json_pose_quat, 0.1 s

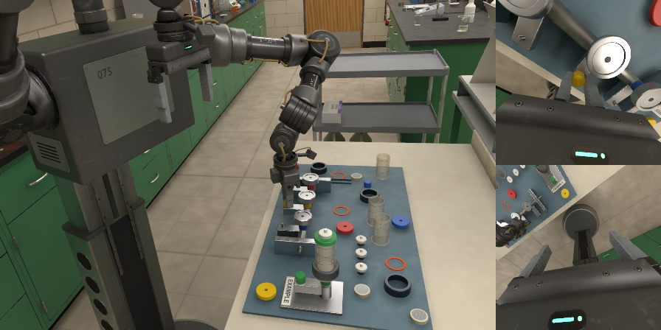R 315 -33 497, 0 0 -100, 0 -100 0, 110. L 312 327 70, 0 0 -100, 71 -71 0, 23. Camera 826 -561 738, -52 72 -46, 83 55 -9
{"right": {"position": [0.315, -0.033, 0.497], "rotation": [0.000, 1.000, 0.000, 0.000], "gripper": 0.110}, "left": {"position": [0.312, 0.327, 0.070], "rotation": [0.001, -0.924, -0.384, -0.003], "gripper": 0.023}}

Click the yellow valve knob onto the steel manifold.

{"right": {"position": [0.315, -0.033, 0.496]}, "left": {"position": [0.312, 0.326, 0.071], "rotation": [0.001, -0.924, -0.384, 0.002], "gripper": 0.038}}
